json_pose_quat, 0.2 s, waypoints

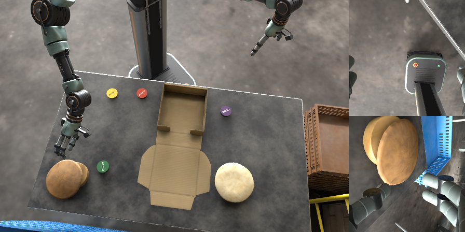R 346 -731 126, 32 -67 -67, 34 -58 74, 40, tips 0 -30 146, 12 28 147, -12 28 147. L 492 221 235, 0 0 -100, 0 -100 0, 126, tips 0 75 145, 12 -74 147, -12 -74 147. Base. Camera 806 -569 1172, -28 25 -93, 61 79 3
{"right": {"position": [0.346, -0.731, 0.126], "rotation": [0.397, 0.886, 0.229, 0.078], "gripper": 0.040, "thumb": [0.000, -0.030, 0.146], "index": [0.012, 0.028, 0.147], "middle": [-0.012, 0.028, 0.147]}, "left": {"position": [0.492, 0.221, 0.235], "rotation": [0.000, -1.000, 0.000, 0.001], "gripper": 0.126, "thumb": [0.000, 0.075, 0.145], "index": [0.012, -0.074, 0.147], "middle": [-0.012, -0.074, 0.147]}, "base": [0.000, 0.000, 0.000]}

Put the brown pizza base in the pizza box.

{"right": {"position": [0.343, -0.755, 0.125], "rotation": [0.411, 0.884, 0.202, 0.092], "gripper": 0.041, "thumb": [0.000, -0.030, 0.145], "index": [0.012, 0.027, 0.147]}}
